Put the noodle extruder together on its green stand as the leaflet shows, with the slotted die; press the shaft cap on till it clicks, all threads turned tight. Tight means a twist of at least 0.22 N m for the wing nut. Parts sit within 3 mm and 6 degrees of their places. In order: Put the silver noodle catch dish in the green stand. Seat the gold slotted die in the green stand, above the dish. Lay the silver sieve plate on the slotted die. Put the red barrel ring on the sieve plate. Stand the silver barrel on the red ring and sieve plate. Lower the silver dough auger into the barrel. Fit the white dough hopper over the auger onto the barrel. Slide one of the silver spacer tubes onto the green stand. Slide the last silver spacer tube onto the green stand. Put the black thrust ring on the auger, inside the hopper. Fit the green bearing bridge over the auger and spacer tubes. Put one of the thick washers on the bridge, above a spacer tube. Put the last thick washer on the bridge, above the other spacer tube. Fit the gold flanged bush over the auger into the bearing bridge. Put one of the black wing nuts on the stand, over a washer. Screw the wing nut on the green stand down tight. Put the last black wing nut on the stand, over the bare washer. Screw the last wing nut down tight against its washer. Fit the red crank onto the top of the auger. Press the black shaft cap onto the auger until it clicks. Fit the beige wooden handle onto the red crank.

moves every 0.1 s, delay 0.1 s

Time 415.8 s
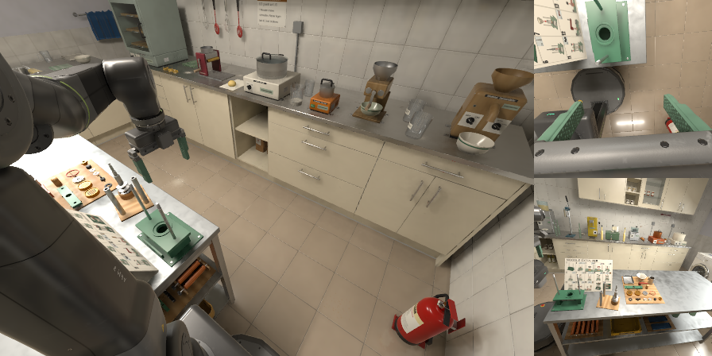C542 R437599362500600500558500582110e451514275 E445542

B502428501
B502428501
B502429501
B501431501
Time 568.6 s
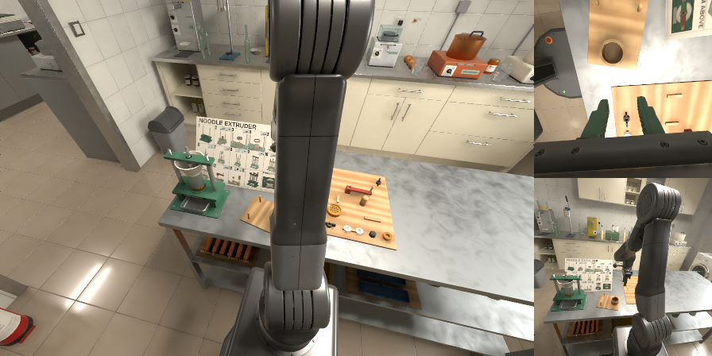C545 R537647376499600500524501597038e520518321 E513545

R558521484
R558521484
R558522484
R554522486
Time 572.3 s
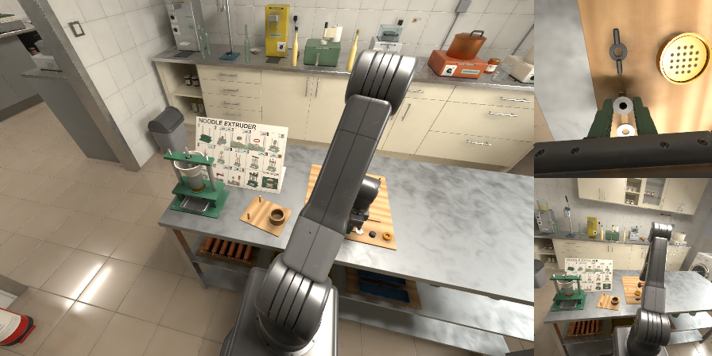C545 R582687363501600500526500597027e553540346 E513545

R476466505
R464464509
R455464512
R450463513
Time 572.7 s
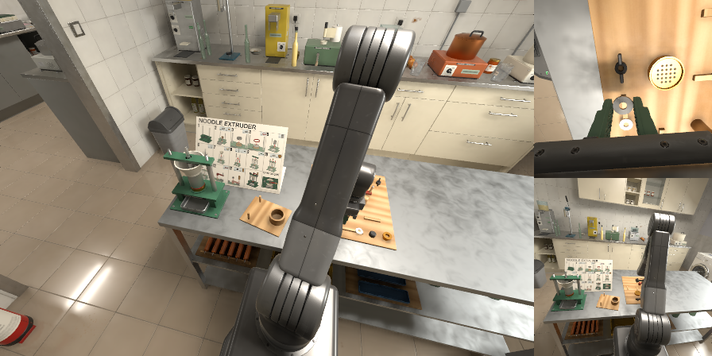C545 R571672367501600500526500597027e538529338 E513545

R449463512500499501500
R450463512
R450463513
R450463514
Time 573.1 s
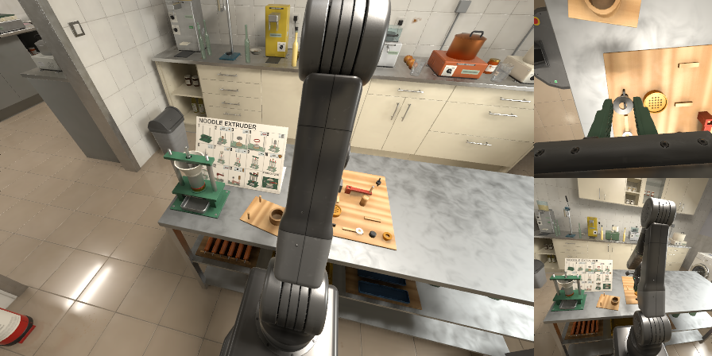C545 R549656372501600500525500597027e523520325 E513545

R450463513
R449464513
R449464514
R448466514
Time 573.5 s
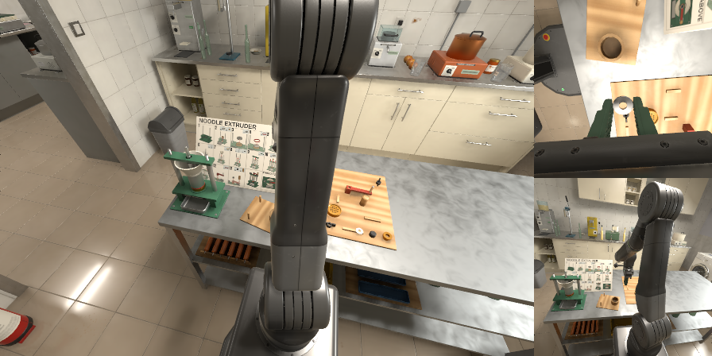C545 R527640378501600500525500597027e514516313 E513545

R447469514
R445472515500499501500
R444474516
R443477516
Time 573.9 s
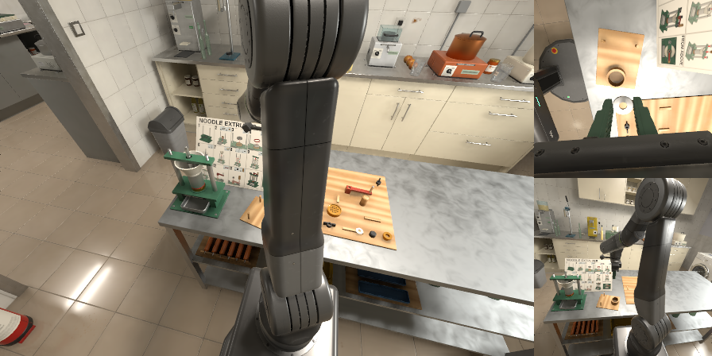C545 R504627385501600500524499597027e508515309 E513545

R442479516
R441482516
R440485516
R440488517
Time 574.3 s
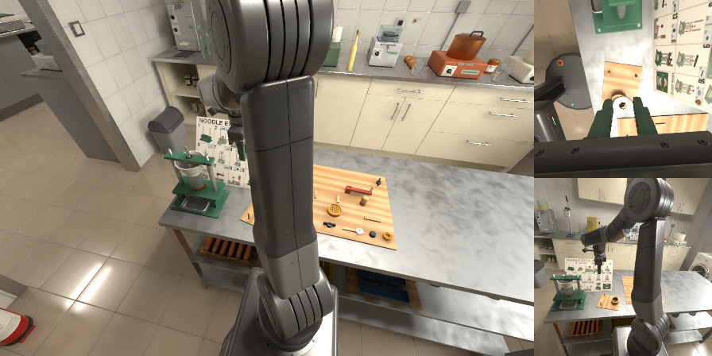C545 R479618392501600500524499597027e500517314 E513545

R440491517500499501500
R440493516
R439495516
R439496516
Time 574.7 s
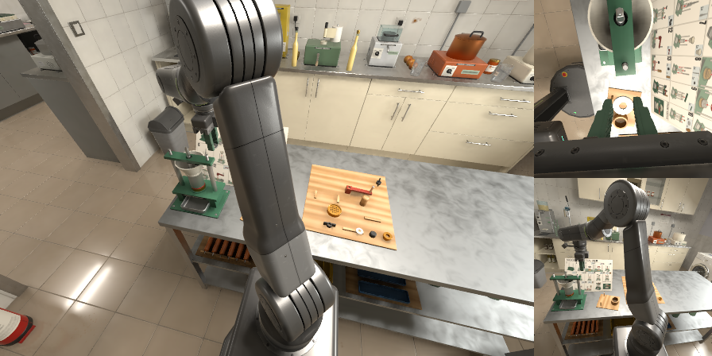C545 R452615399501600500523500597027e487523322 E513545

R440496516
R441495516
R444496515500499501500
R454500511
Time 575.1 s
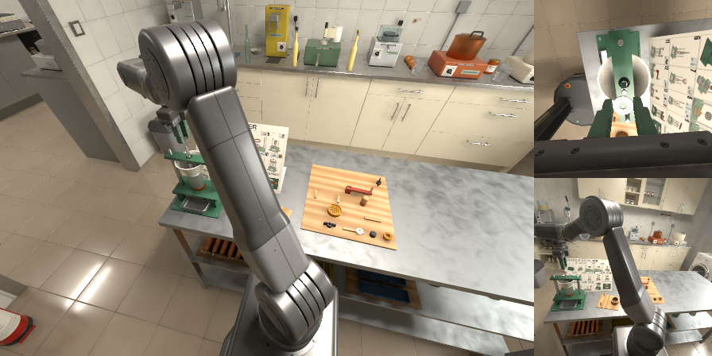C545 R426613406501600500523500597027e472534331 E513545

R467504508
R481510504
R492515502
R498511500
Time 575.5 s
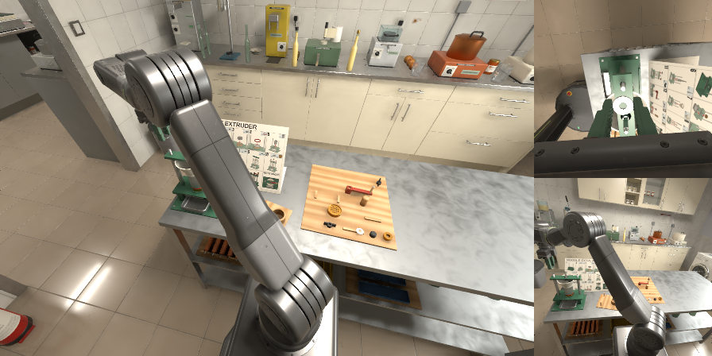C545 R413616410500600500522500597027e465541335 E513545

hold
hold
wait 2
R502499499
R503499498
